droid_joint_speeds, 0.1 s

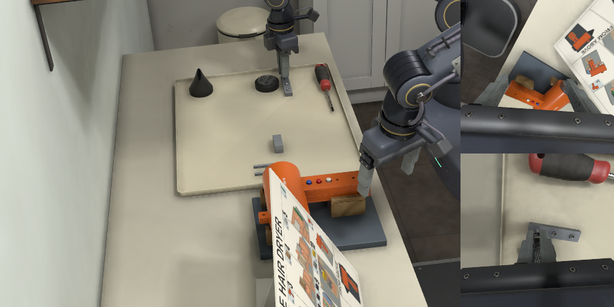R joints 24 38 -11 92 -16 41 -36, 440 -444 798, 0 0 -100, -26 97 0, 8. L joints 1 -1 -11 120 -10 55 -69, 344 276 977, 9 -18 -98, 88 47 0, 90. Torso joints 484. Base. Camera 617 1322 1810, -1 -81 -58, -99 7 -9

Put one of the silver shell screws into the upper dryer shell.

[-0.11, -0.13, -0.01, 0.05, -0.01, 0.10, 0.07, 0.95, 0.00, 0.00, 0.00, 0.00, 0.00, 0.00, 0.00, 0.19, 0.000, 0.000, 0.000, 0.00]
